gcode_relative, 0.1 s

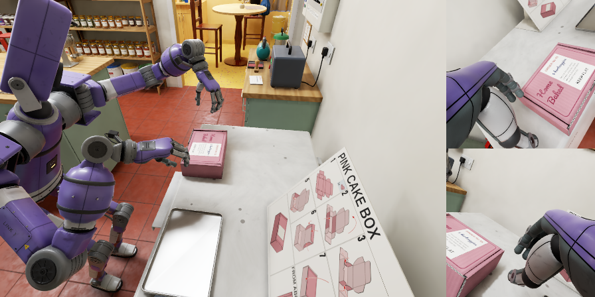R 543 -21 133, 42 32 -85, 83 25 50, 26, tips 15 27 125, 21 68 126, 4 67 126, -13 68 122. L 568 288 157, -15 -11 -98, -88 47 9, 63, tips 15 -8 124, 21 -85 126, 4 -86 125, -12 -87 122. Base. Camera 751 -503 593, -11 77 -63, 99 14 0

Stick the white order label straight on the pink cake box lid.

M2
